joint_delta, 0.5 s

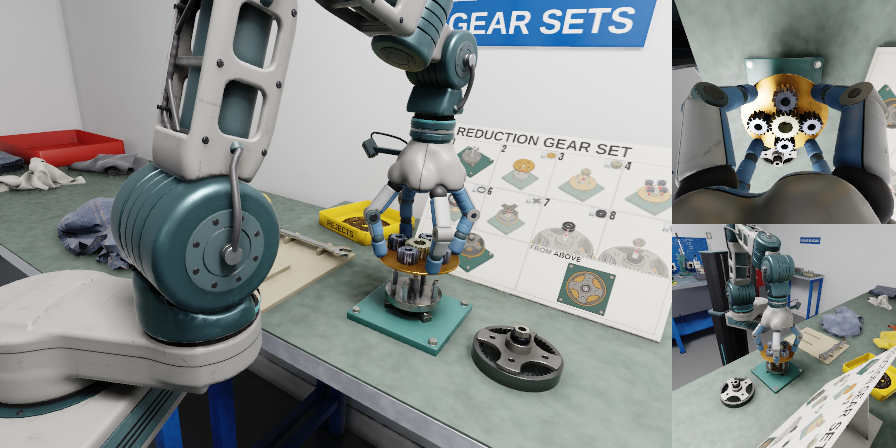R joints 87 -51 8 110 0 62 33, 348 -368 121, 0 0 -100, 35 -94 0, 97, tips 0 -58 157, 59 0 158, 0 58 158, -57 0 157. Torso joints 578. Base. Camera -241 -349 371, 92 17 -36, 20 -98 4

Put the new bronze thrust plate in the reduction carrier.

R532459536514500450507485t500522496i465500492m500463492r537500491 B500500500
